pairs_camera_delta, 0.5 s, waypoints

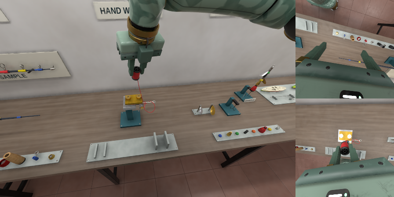R -37 -92 367, -19 47 86, 91 -24 33, 26. L -465 76 264, 0 71 71, -99 10 -10, 110. Base. Head -8 45. Camera 524, 0 -71 -71

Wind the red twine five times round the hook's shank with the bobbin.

R: position x=-11 y=-82 z=-95 rotation rx=+24.1 ry=-21.9 rz=-28.1 grip=-26 | L: position x=+0 y=+0 z=+0 rotation rx=+0.1 ry=+0.0 rz=+0.0 | base forward=+0 left=+0 turn_left=+0.0
